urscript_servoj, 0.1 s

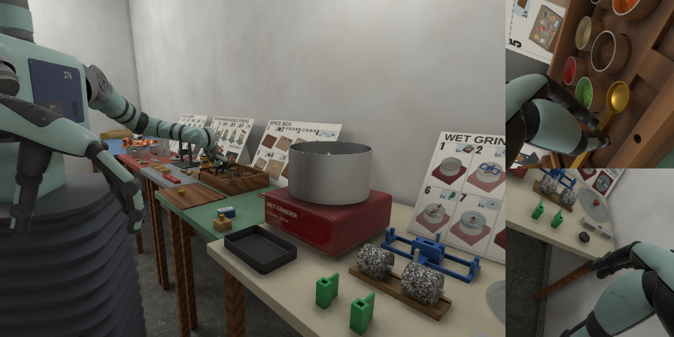R joints 30 140 -57 138 83 -13 46, 310 -428 261, 0 0 -100, 100 0 0, 81, tips 13 -10 103, 18 89 104, 3 90 105. L joints 13 64 -24 102 51 -98 84, 409 501 55, -25 31 -92, -85 -52 6, 0, tips 13 -32 105, 13 -49 106, 5 -37 56. Torso joints 301. Base. Camera 445 -671 364, 10 97 -24, 99 -10 -2
servoj([0.5264, 2.4385, -0.9994, 2.4061, 1.4547, -0.2350, 0.7973]) # right
rq_move(0) # right
set_thumb([0.013, -0.010, 0.103]) # right
set_index([0.018, 0.089, 0.104]) # right
set_middle([0.003, 0.090, 0.105]) # right
servoj([0.2209, 1.1126, -0.4241, 1.7782, 0.8824, -1.7041, 1.4650]) # left
rq_move(255) # left
set_thumb([0.013, -0.032, 0.105]) # left
set_index([0.013, -0.049, 0.106]) # left
set_middle([0.005, -0.037, 0.056]) # left
set_torso([0.301])
set_base([0.000, 0.000, 0.0000])

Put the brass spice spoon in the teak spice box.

servoj([0.2192, 1.1120, -0.4264, 1.7783, 0.8780, -1.6984, 1.4616]) # left
set_thumb([0.014, -0.040, 0.103]) # left
set_index([0.014, -0.041, 0.104]) # left
set_middle([0.005, -0.037, 0.057]) # left
set_base([0.000, 0.000, -0.0003])
